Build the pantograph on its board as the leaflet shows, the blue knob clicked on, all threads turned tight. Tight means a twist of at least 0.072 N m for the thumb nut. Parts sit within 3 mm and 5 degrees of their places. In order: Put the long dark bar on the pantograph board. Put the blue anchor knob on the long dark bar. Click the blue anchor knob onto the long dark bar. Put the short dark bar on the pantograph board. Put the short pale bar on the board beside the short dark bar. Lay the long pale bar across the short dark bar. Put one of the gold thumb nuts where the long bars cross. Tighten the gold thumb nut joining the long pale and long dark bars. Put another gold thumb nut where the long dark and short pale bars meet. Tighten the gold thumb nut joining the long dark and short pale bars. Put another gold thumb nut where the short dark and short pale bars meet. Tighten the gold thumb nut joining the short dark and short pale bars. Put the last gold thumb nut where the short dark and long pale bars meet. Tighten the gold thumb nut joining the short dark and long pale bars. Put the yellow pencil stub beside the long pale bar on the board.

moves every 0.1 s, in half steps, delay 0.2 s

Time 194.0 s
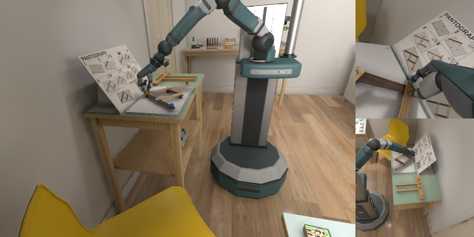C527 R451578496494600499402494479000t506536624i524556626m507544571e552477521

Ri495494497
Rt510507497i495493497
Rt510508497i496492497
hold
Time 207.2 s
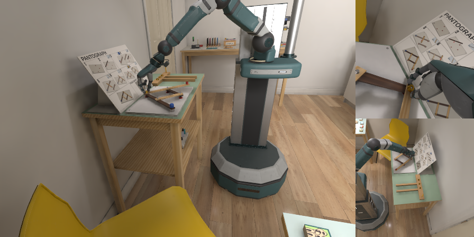C527 R451578496494600499402494479000t504537624i527556625m507544571e552477521

Rt508505499i496494498
Rt509505499
Rt509505498i496494497
Rt510506498i496494497
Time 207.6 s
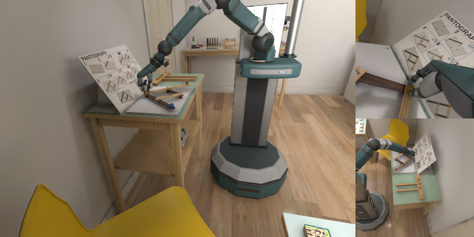C527 R451578496494600499402494479000t505537625i524556627m507544571e552477521

Rt511506498i495493497
Rt511507498i496493497
Rt511508498i497492497
Ri498491497
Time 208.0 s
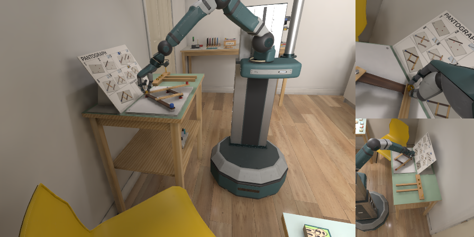C527 R451578496494600499402494479002t509534624i519559626m507544571e552477521

Rt507498500i498501500
Rt506495500i499504500
Rt504495500i499504500
Rt498496500i502503500
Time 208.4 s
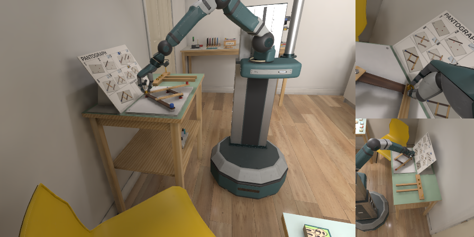C527 R451578496494600499402494479006t514532624i515562626m507544571e552477521

R500502500t492499500i508500500
Rt487503501i512496500
Rt487505500i511494499
Rt493506500i505493499
